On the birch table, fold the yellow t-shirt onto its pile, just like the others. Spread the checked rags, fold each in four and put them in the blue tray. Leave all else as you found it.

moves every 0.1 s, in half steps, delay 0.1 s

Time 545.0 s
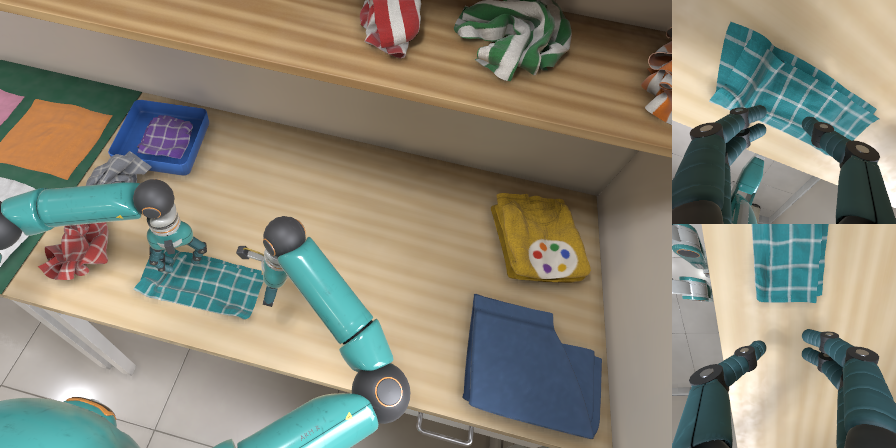C558 R483730358488599508522495597040t500471646i512528647m488528647e531692293 L429741374500600497599500515039t500529645i512473647m488472647e355692365

R507498496 L517518495501530502500
R507500496e504490492 L518518496503532501500
R507500496 L518520496503532501500
R509498495 L513522496503530501500
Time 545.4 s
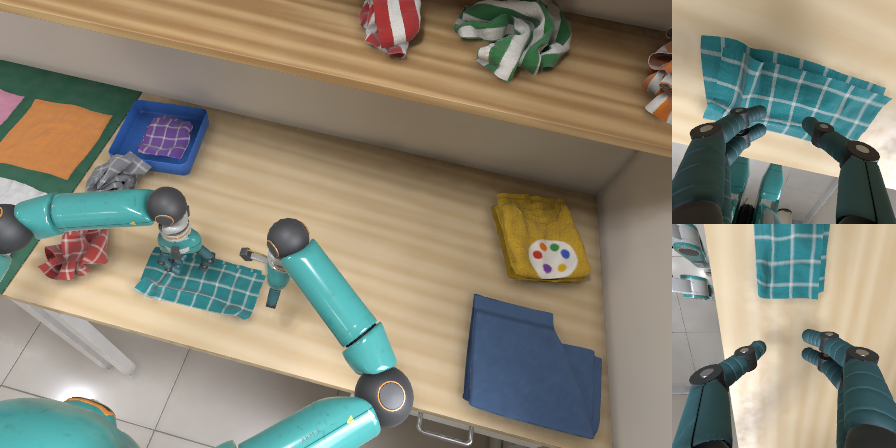C558 R485730357488599508522495597040t500471646i512528647m488528647e532691291 L433745374498600498600502492039t500529645i512473647m488472647e360693364

R507496496 L511524496504526499500
R507498496 L510526497504520499500
R506500494 L506524498502514499500
R504500494 L504524499
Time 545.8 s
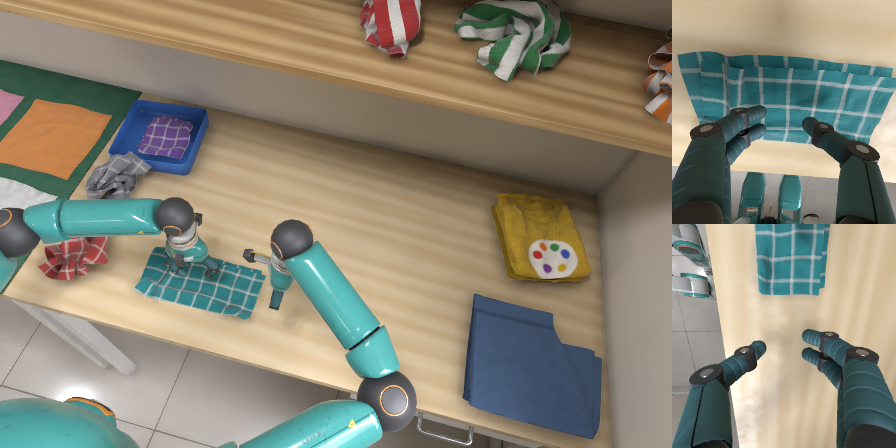C558 R487729355488599508522495597040t500471646i512528647m488528647e533690290 L435750373498600500597502476039t500529645i512473647m488472647e362695364

R505498496 L502524499500502500500
R505498496 L500526500
R505500496 L500524500
R504500499 L500522500
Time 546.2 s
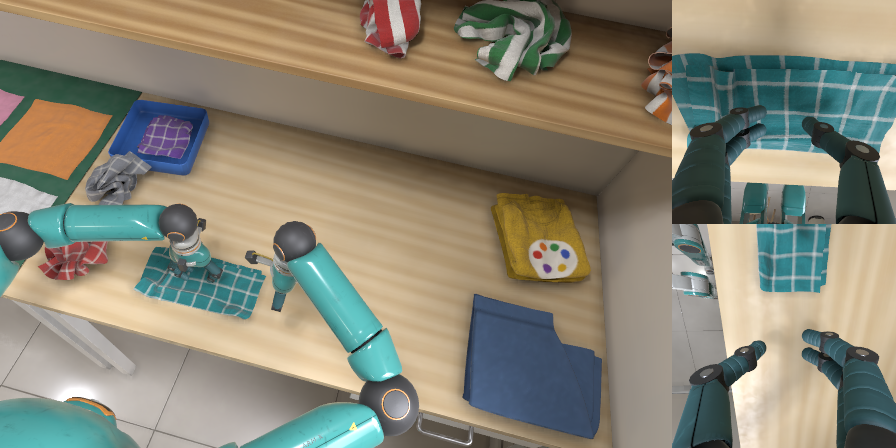C558 R488729355488599508522495597040t500471646i512528647m488528647e533690289 L435755373498600500597502475039t500529645i512473647m488472647e362698364

R504500499 L500518500
L500512500
hold
hold
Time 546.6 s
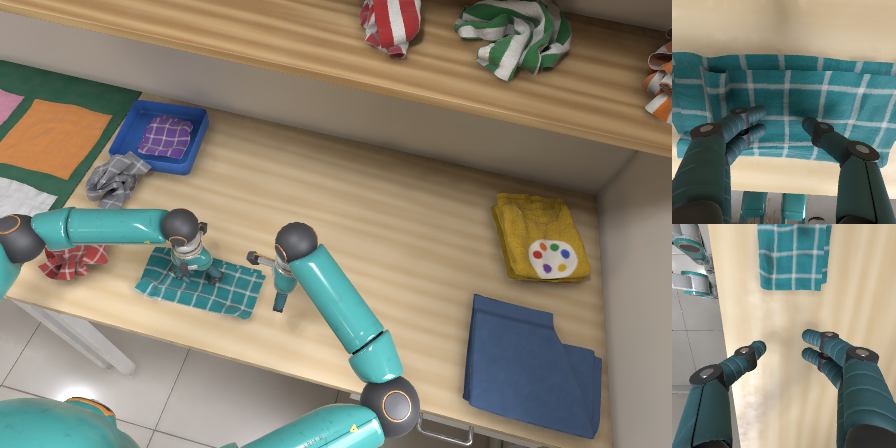C558 R488729354488599508522495597040t500471646i512528647m488528647e533690288 L435758373498600500597502475039t500529645i512473647m488472647e362700364

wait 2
L498504501
L498506501
L500508500
L502506499
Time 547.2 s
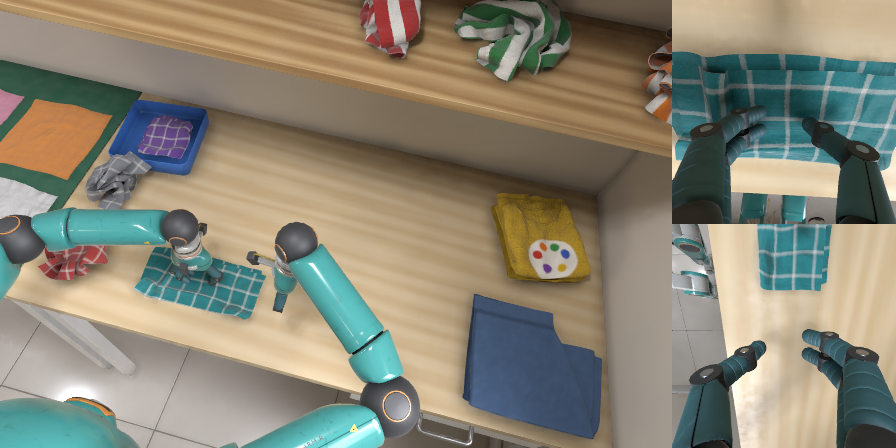C558 R488729354488599508522495597040t500471646i512528647m488528647e533690288 L435759373498600500597502475039t500529645i512473647m488472647e362700363

L500506500
L500508500
R500500500
Li500499500
L500506500
Lm500501500
hold
hold
Lt500501501
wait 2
Lt500498500i500502500m500503500
Lt500494499i500505499m500506499
Lt500491497i500508498m500508498
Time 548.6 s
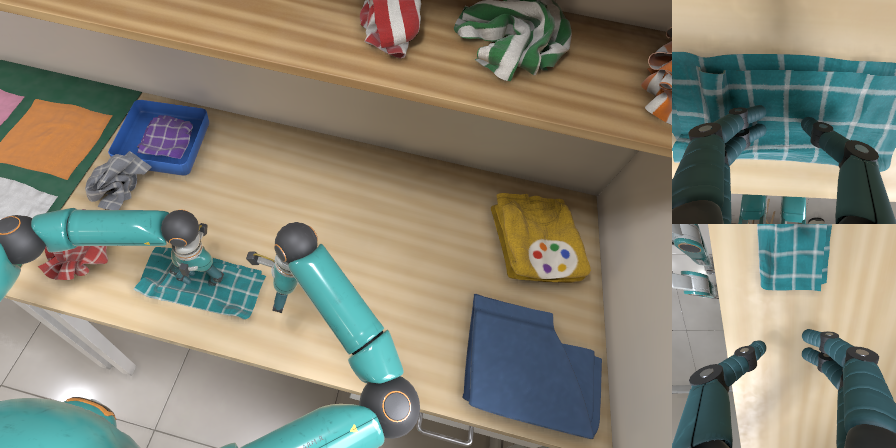C558 R488729354488599508522495597040t500471646i512528647m488528647e533690288 L435760373499600501597502475036t500527645i512474646m488474647e362700363

Lt500492498i500506499
L500506500t500494499i500505499m500505499
Lt500498500i500503500m500502500
L500506500t500500501i500501501
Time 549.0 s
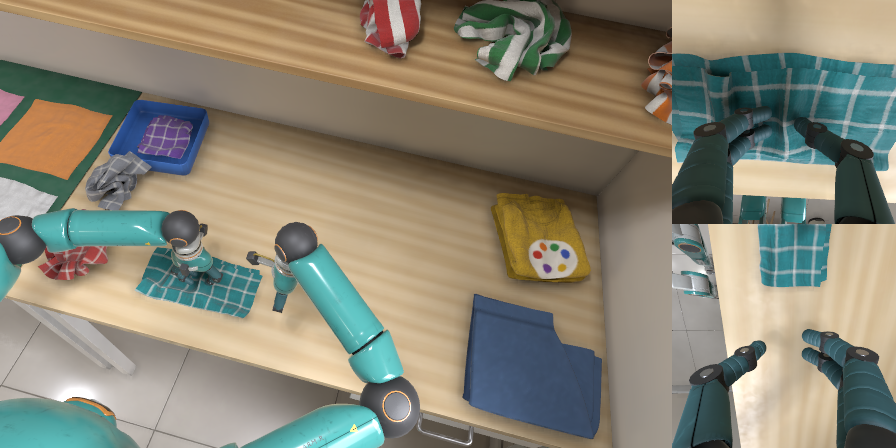C558 R488729354488599508522495597040t500471646i512528647m488528647e533690288 L435760373498600501597502475023t500519643i512480645m488480645e362701363

Lt500501501m500500501
Lt500502501
L498508501
Li500499501m500499501
Lt500502501m500498501
L500506500t500502502
Lt500503502
Lt500500501i500501500m500501500
Lt500494498i500506499m500506499
Lt500488496i500510497m500510497
Lt500490497i500509498
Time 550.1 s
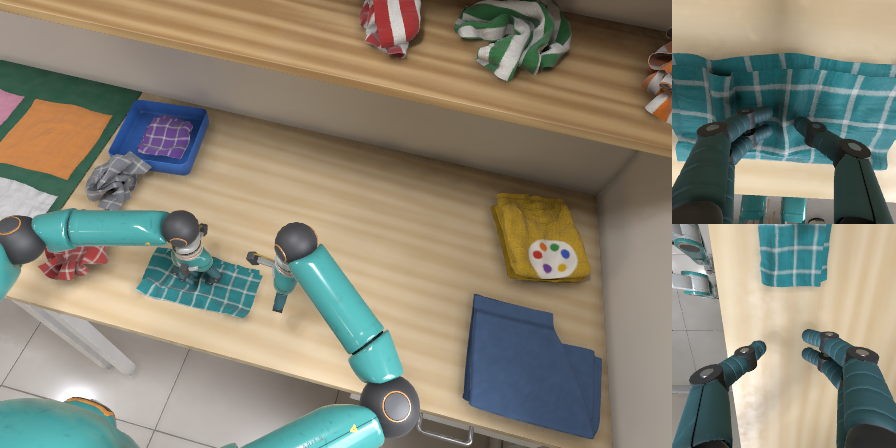C558 R488729354488599508522495597040t500471646i512528647m488528647e533690288 L435760373498600501597502475019t500518644i512482646m488482646e362701363

Lt500491497i500508498m500508498
L500504500t500497500i500504500m500504500
Lt500500501i500501501m500501501
L500506500t500502502i500500501m500500501
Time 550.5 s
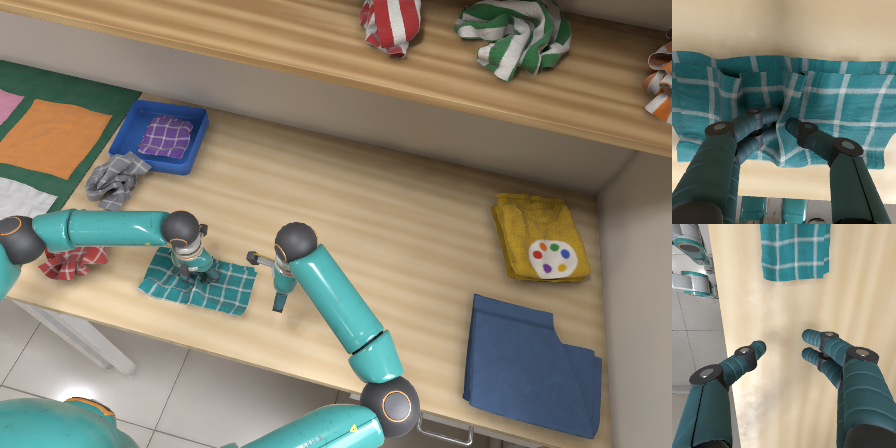C558 R488729354488599508522495597040t500471646i512528647m488528647e533690288 L435760373498600501597502475004t500510642i512489644m488489644e362701363

Li500499501m500499501
Lt500503501
Lt500503501i500498501m500498501
Lt500504502i500497502m500497502
Lt500503502
Lt500499501i500500501m500500501
Lt500494498i500504499m500504499
L498506501t500491496i500507498m500506498
Lt500487494i500510496m500510496
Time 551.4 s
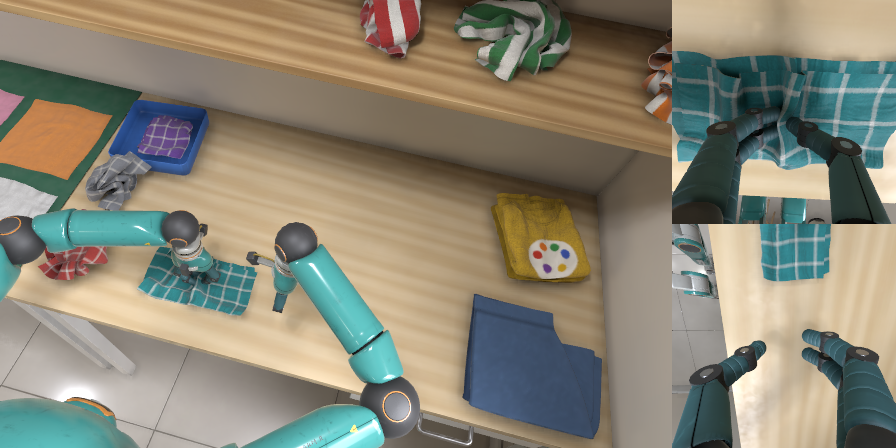C558 R488729354488599508522495597040t500471646i512528647m488528647e533690288 L435760373498600501597502475003t500510643i512490645m488489645e362701363

L500506500m500509497
Lt500482491i500513494m500515494
Lt500481490i500514494
L500508500t500478487i500517492m500519492
Lt500477486i500518491m500519491
L500506500m500520491
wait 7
L500500500
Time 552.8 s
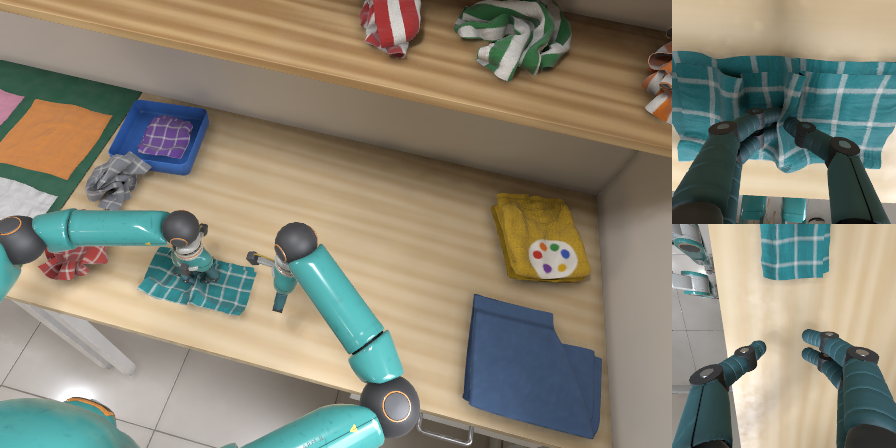C558 R488729354488599508522495597040t500471646i512528647m488528647e533690288 L435760373498600500597502475001t500508643i512491645m488489645e362700363

L500492500
L500484500t500478487
L498476501499500498500
L500470500
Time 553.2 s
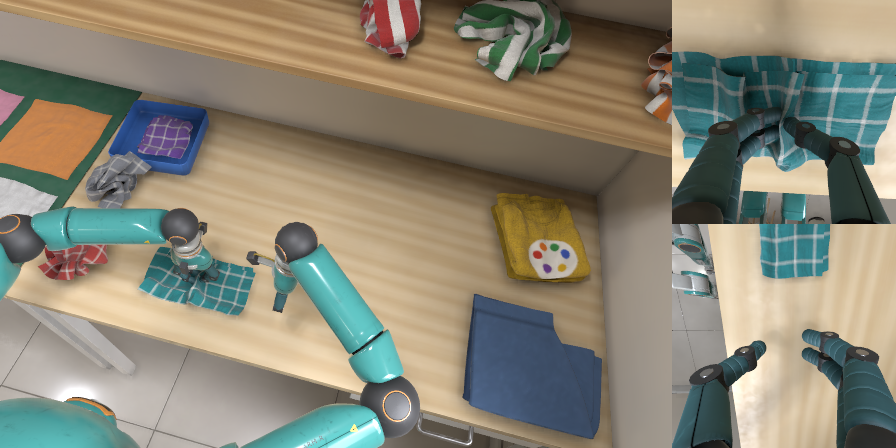C558 R488729354488599508522495597040t500471646i512528647m488528647e533690288 L435757373499600500597501475000t500508643i512491645m488490645e362699364

L500466500
L500464500i500519491
L500462500499500498500
L500460500
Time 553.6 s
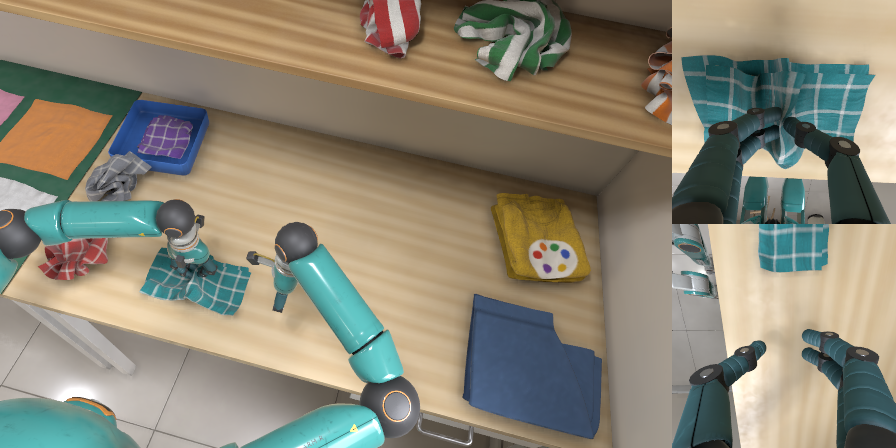C558 R488729354488599508522495597040t500471646i512528647m488528647e533690288 L435749373499600500597501475000t500508643i512491645m488490645e361695364

L500458500
L500456500
L500456500
L501454502500498500500
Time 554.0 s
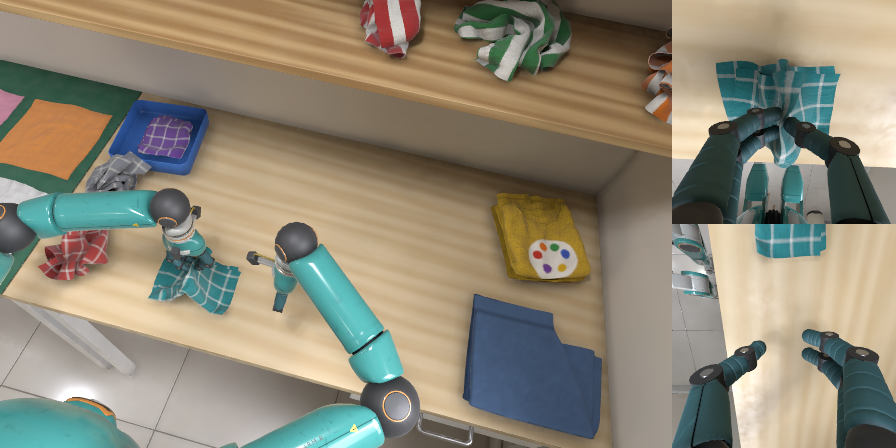C558 R488729354488599508522495597040t500471646i512528647m488528647e533690288 L435739373500600500597500475000t500508643i512491645m488490645e361690364

L499456503500496500500
L501458502500496500500
L501458502500496500500
L501460502500496500500
